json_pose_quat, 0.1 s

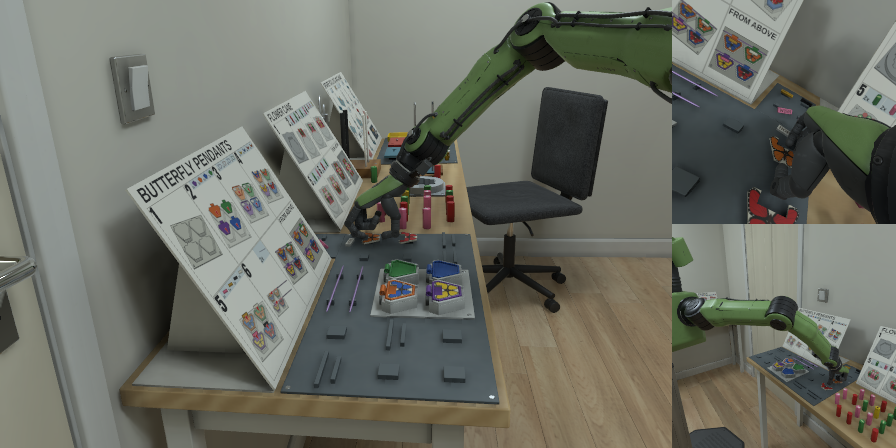R 458 -582 2, 5 13 -99, 97 -26 2, 18, tips 17 24 106, 17 70 108, 6 44 74, -10 40 66. Base. Camera 614 507 421, -7 -94 -32, -99 9 -6
{"arm": {"position": [0.458, -0.582, 0.002], "rotation": [0.035, -0.790, -0.609, -0.060], "gripper": 0.018, "thumb": [0.017, 0.024, 0.106], "index": [0.017, 0.070, 0.108], "middle": [0.006, 0.044, 0.074], "ring": [-0.010, 0.040, 0.066]}, "base": [0.000, 0.000, 0.000]}

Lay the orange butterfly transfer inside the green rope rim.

{"arm": {"position": [0.458, -0.582, 0.003], "rotation": [0.034, -0.790, -0.609, -0.059], "gripper": 0.014, "thumb": [0.017, 0.028, 0.106], "index": [0.017, 0.066, 0.108], "ring": [-0.010, 0.040, 0.065]}}
